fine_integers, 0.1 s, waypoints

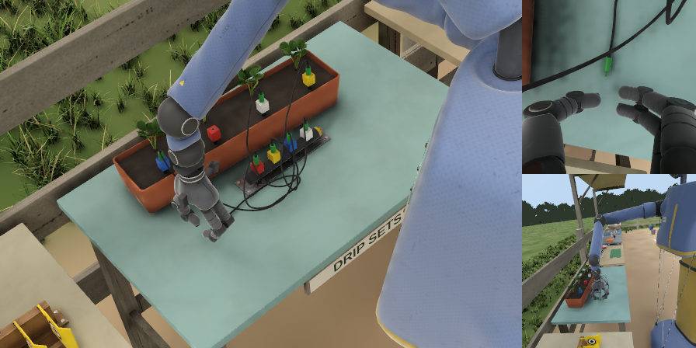R 751 -55 47, 0 1 -100, -100 5 0, 24, tips 0 -24 158, 15 23 160, -15 23 160. Base. Camera -219 844 1622, 44 -52 -73, -82 -56 -10
75060,-5543,4696,-21627,22648,166,2448,0,-2404,15830,1517,2304,16004,-1517,2285,15984,0,0,0

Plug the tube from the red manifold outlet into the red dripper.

74662,-12254,2055,-21345,22820,157,2531,0,-2416,15910,1517,2400,15982,-1517,2310,15962,10,11,14
